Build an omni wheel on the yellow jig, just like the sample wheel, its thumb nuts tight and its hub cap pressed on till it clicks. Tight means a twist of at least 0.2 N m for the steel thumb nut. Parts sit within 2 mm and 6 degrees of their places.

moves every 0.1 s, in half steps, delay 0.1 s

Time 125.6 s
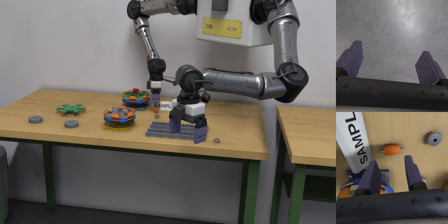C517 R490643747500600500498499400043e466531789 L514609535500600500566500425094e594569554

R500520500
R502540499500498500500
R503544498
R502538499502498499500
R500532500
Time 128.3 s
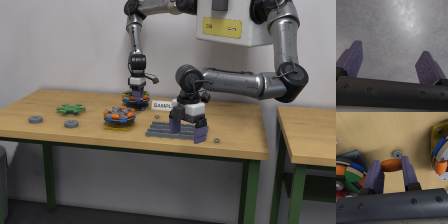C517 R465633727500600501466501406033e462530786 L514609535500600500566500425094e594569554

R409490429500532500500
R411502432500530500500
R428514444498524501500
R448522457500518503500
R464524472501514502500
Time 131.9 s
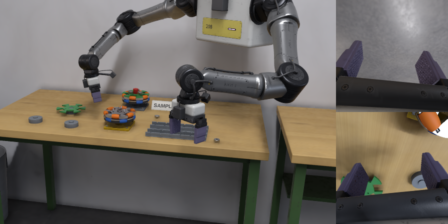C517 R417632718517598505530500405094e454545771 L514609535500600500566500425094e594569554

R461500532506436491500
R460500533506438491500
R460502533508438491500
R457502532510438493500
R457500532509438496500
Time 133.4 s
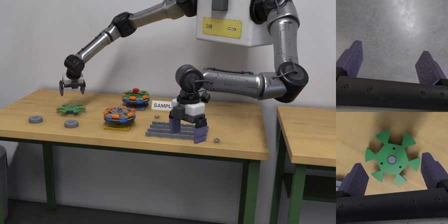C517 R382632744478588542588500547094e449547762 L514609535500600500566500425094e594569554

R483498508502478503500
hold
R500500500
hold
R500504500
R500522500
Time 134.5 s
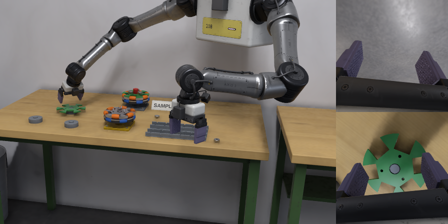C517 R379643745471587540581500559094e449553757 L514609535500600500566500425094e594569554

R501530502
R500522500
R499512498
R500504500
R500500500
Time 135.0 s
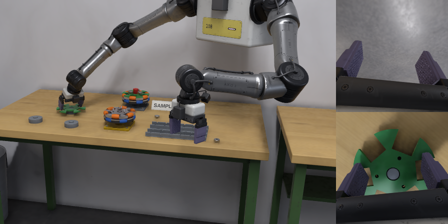C517 R379651745471587540581500559094e450559752 L514609535500600500566500425094e594569554

R500500500500500500466
hold
hold
hold
hold
hold
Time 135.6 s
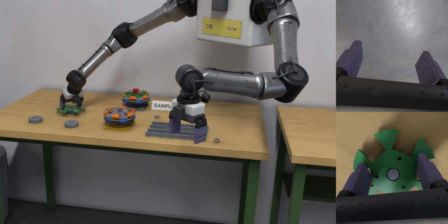C517 R379651745471587540581500558080e450559752 L514609535500600500566500425094e594569554

hold
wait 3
R503482498
R508462494e493466528
R528448481499504498500
R549444466500508500500
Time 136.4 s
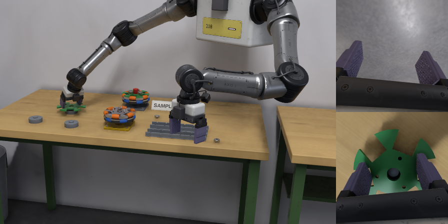C517 R380647745471587540581500559079e450555755 L515609535500600500566500425094e594569554

R570446450500510500500
R584452439500512500500
R592460436500512500500
R594466435502512499500
R595474433500512497500
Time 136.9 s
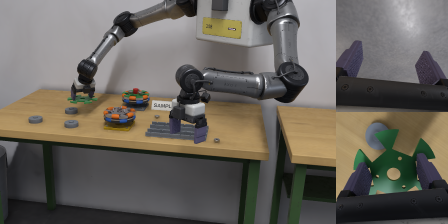C517 R399634731474587542586501551079e451546765 L514609535500600500566500425094e594569554

R594478432499512498500
R597484432500512500500
R598490431502514499500e493524470
R597498429502514499500e493532460
R591504431500512500500e496538458
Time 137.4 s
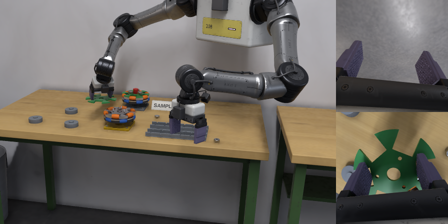C517 R426628713479587545591500541079e450549762 L515609535500600500566500425094e594569554

R578510444500510500500
R563512458500508500500
R544512469
R530512477500502500500
R516506488
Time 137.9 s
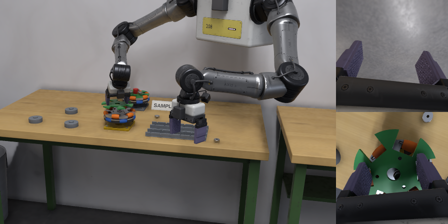C517 R445631699483587547594501533079e450559753 L515609535500600500566500425094e594569554

hold
hold
hold
R500500500
R499502498500502500500
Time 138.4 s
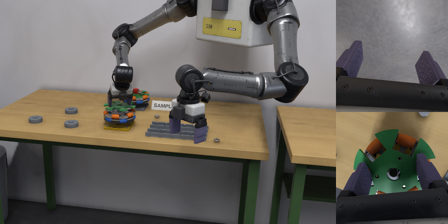C517 R447631697483587547594501533079e450560751 L514609535500600500566500425094e594569554

R499506498
R499508498
R500510500
R500510500
R500510500
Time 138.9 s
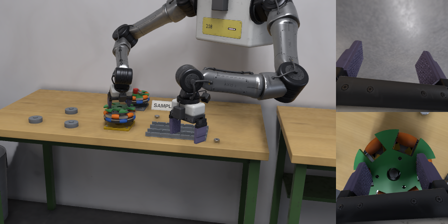C517 R447634697483587547595501532079e451561750 L514609535500600500566500425094e594569554

R500510500
R500510500
R500510500
R500510500
hold
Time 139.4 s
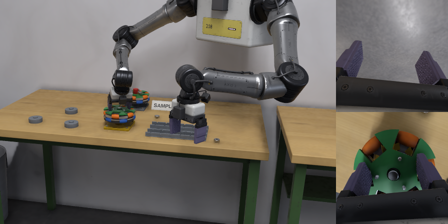C517 R447637697484587547595500532079e451563750 L514609535500600500566500425094e594569554

hold
R500502500
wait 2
R500504500505500504500
R500506500508498504510
R500506500505498504505
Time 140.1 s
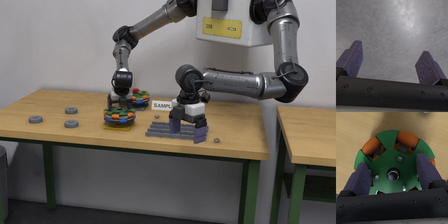C517 R447637697483585549595500533079e451563749 L514609535500600500566500425094e594569554

hold
hold
hold
hold
R499496498499500498500
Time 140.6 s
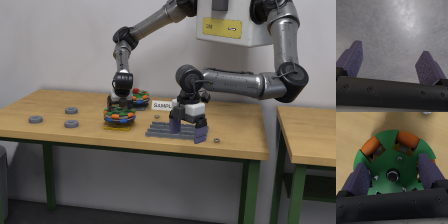C517 R447638697482585550594500533084e451564748 L514609535500600500566500425094e594569554

R500494500498500494476
R500496500496500495500
R500498500
hold
hold
R498500501501498502500
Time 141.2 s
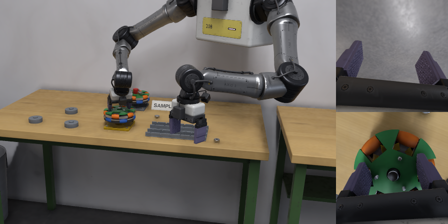C517 R447637697484586549594498533079e451563749 L514609535500600500566500425094e594569554

R498502501501496502500
R500502500501496502500
hold
R500502500501500502500
R500502500501502502500
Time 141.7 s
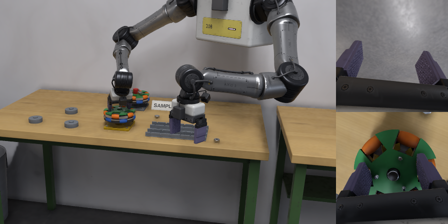C517 R447637697483586549594499534079e451563749 L514609535500600500566500425094e594569554

R500500500500504500500
R501500502500506500500
hold
hold
R500502500501498502500
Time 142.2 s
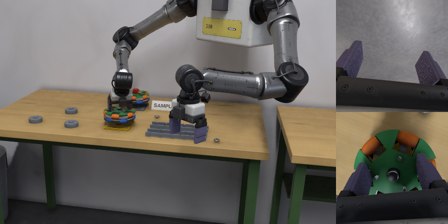C517 R447637697483585550595500532079e451564748 L514609535500600500566500425094e594569554

hold
R500502500501498502500
R498502501501498502510
R498502501500498500505
R498502501498500501500
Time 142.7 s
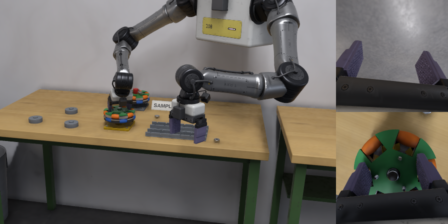C517 R447637697482584551594500533079e451564748 L514609535500600500566500425094e594569554

hold
hold
hold
R500500500
hold
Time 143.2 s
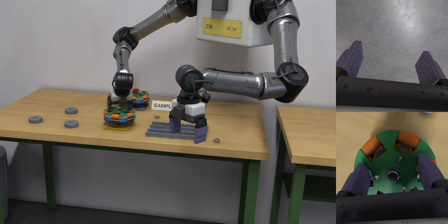C517 R447638697482585550594501533084e451564748 L514609535500600500566500425094e594569554

hold
R500482503
R499466508500502500500
R497464530493508498500
R496472555486516495500
R494484582479526496500
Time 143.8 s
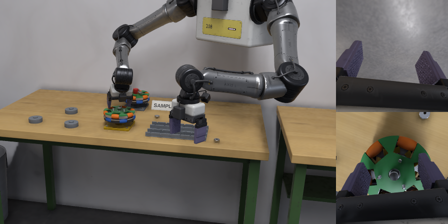C517 R446632700483586549595501531084e451560753 L514608535500600500566500425094e594569554

R492492596474532495460
R491498604471534494460
R491502607469536496460
R490504610469536498500
R489502608468536501500
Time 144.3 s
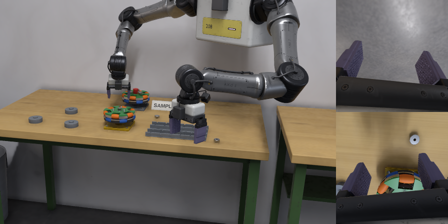C517 R444630726499596529600501501084e457539778 L514609535500600500566500425094e594569554

R489502601471534504462
R489502588474530505500
R492500569478524504500
R494498549485516504500
R496498525492508503500
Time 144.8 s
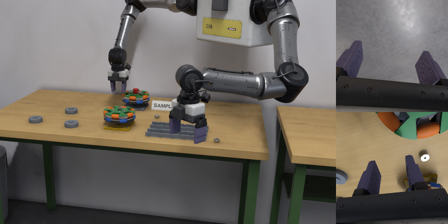C517 R441631751501600504596500472041e464516789 L514609535500600500566500425094e594569554

hold
hold
hold
B500501500
B496506502
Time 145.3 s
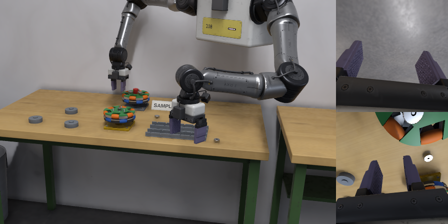C517 R441630755499600500595501468039e465514790 L514609535500600500566500425094e594569554

B488515506
B480526510
B473535514
B468542517
R503502500 B465548519
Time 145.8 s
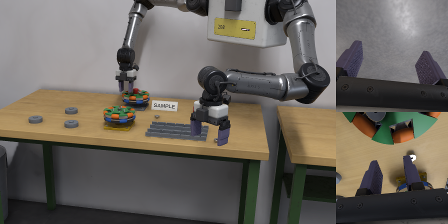C517 R454630747499600500596501472039e474514784 L535608530500600500568500427094e610569552

B464550519
B465550519
B468548518
B472543517
B478535514
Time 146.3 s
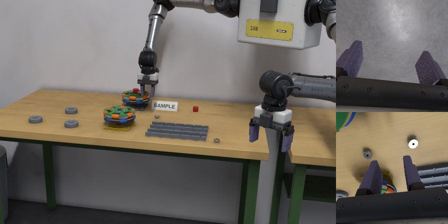C517 R482631731500600500598501479039e499514769 L579609520500600500573500432094e651569548

B485526510
B491515505
hold
hold
hold
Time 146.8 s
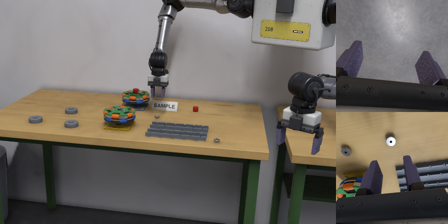C517 R492631725499600500598501481039e510514763 L594609517500600500575500434094e670569546

hold
hold
hold
hold
R500514500
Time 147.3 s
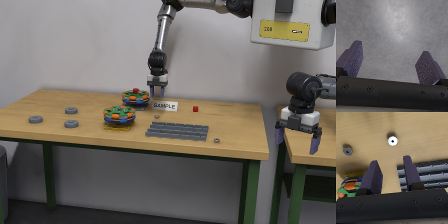C517 R491631725499600500598501481039e510514763 L593609517500600500575500434094e669569546

R501532502
R503546500
R501552502
R501550502
R500542500
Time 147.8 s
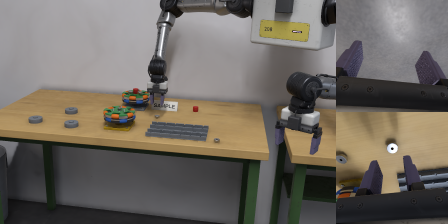C517 R492641725500600500598500481039e509522761 L593609517500600500575500434094e669569546

R500524500
R500508500500500500500
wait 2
R500498500
R500502500
R500520500
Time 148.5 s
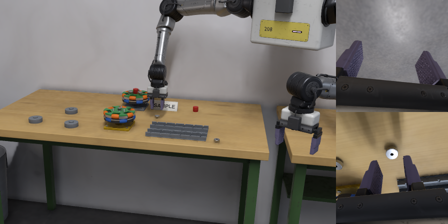C517 R492645725500600500598500481039e508527760 L593609517500600500575500434094e669569546

R500538500
R502544499
R500540500
R500530500
R500522500
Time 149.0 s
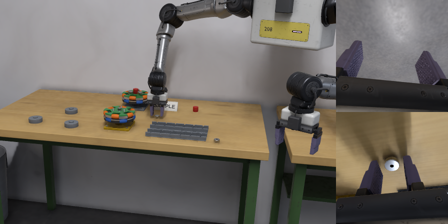C517 R492655725500600500598500481039e508535758 L593609517500600500575500434094e669569546

R500512500
hold
hold
R500500500500500500471
hold
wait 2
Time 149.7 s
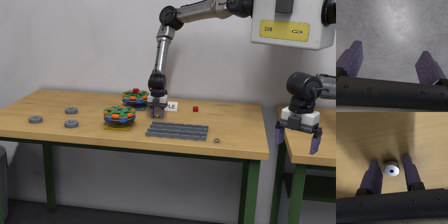C517 R492657725500600500598500481039e508538757 L593609517500600500575500434094e669569546

hold
hold
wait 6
R497500500
hold
hold
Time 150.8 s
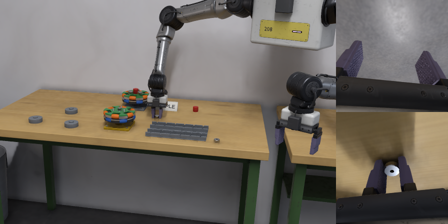C517 R492657725500600500598500481024e508538757 L593609517500600500575500434094e669569546

hold
R497482500
R492464496
R474450489
R460444477
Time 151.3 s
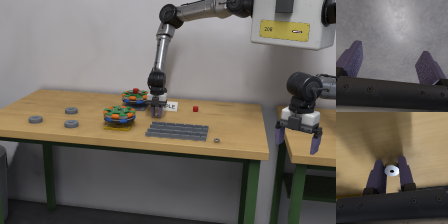C517 R491654725499600500598501481024e508534758 L593609517500600500575500434094e669569546

R442442466
R426444458
R415448454
R413456451
R413466451
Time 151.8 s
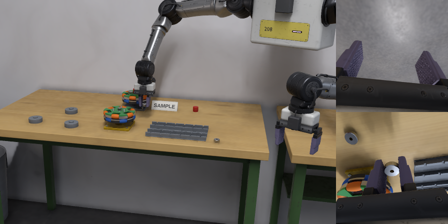C517 R474638715500600500598500481024e507530757 L593609517500600500575500434094e669569546

R417474453
R430484460
R446492468
R459498476
R470500483
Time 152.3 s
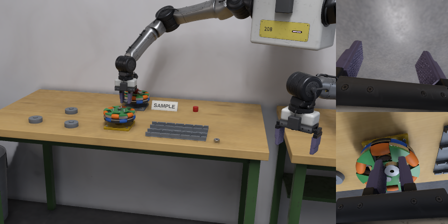C517 R453632704500600500598500481024e503539748 L593609517500600500575500434094e669569546

R484500492
hold
hold
R500500500
hold
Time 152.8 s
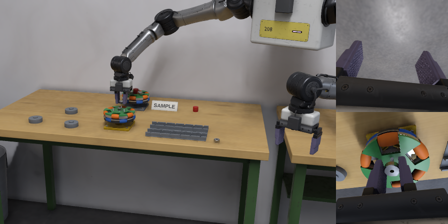C517 R449632701500600500598500481024e502541745 L593609517500600500575500434094e669569546

R500502500
R500508500
R499510498
R499510498
R500510500
R500512500
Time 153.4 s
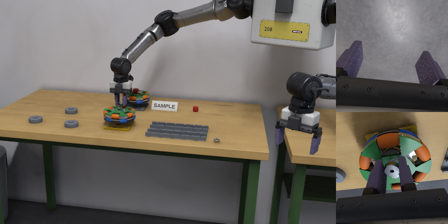C517 R449634701500600500598500481024e502543744 L593609517500600500575500434094e669569546

R500512500
R500512500
R498508501
hold
hold
R500500500
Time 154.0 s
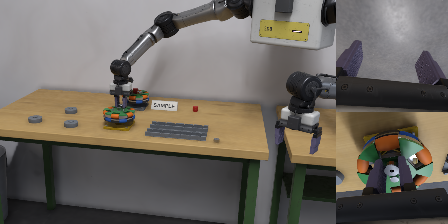C517 R449637701500600500598500481024e502544743 L593609517500600500575500434094e669569546

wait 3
R498502501500500500510
R498504504500500500506
R493502520
R491502532
R487500500
R487498462
